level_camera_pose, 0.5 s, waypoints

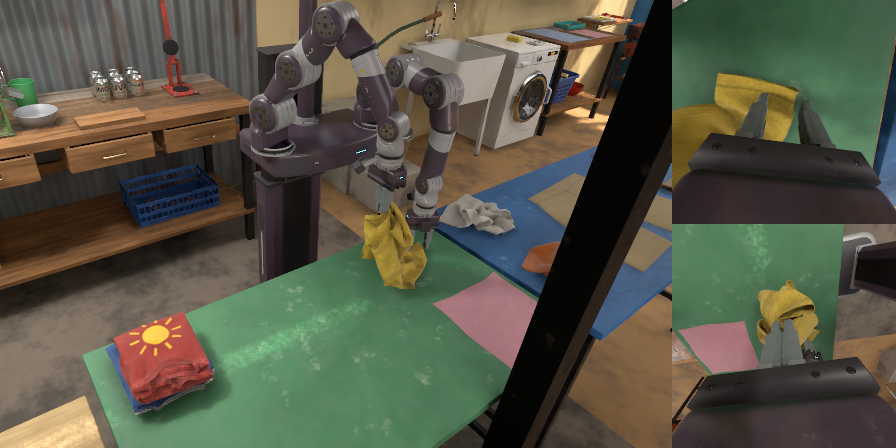R 163 649 1092, 0 100 0, -61 0 80, 5. L 317 887 1264, 1 100 -1, 99 0 12, 44. Base. Camera 1709, 3 55 84, 100 -6 0
R541662523500600500439500580005 L579722566501600499599500512044 B500500500

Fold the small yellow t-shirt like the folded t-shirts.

R541662523500600500439500580002 L579723566
